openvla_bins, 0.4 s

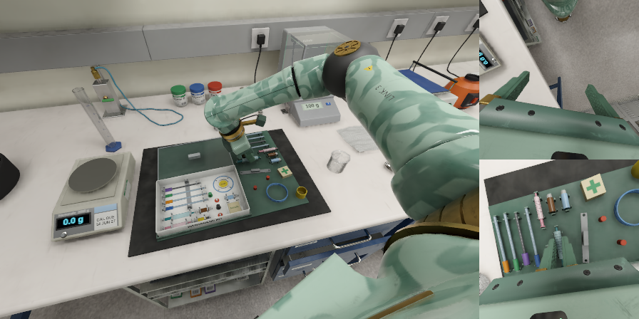R 35 -10 657, 41 53 74, 26 71 -65, 12. L -462 233 152, 1 68 73, -38 68 -63, 110. Base. Camera 508, 0 -68 -73

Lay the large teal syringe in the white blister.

128 126 126 128 128 128 20 128 128 128 128 128 128 255 128 128 128
